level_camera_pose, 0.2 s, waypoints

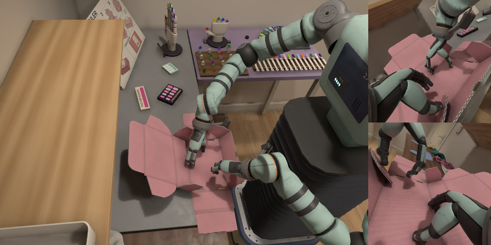R 92 822 509, 13 99 -10, -56 -1 -83, 63, tips 13 2 105, 17 78 106, 4 77 104. L 179 780 431, 2 96 27, 99 3 -15, 39, tips 13 -14 104, 18 -66 105, 3 -66 105. Base. Camera 837, 4 77 63, 100 -5 0
R523705377513599490444499417063t500500500i500500500m500500500 L545695358502596527599503485039t500500500i500500500m500500500 B500500500

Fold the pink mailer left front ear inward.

R524708378514599490444500417064t499499500i500498500m500501502 L547696360502596528599502485040t502501500
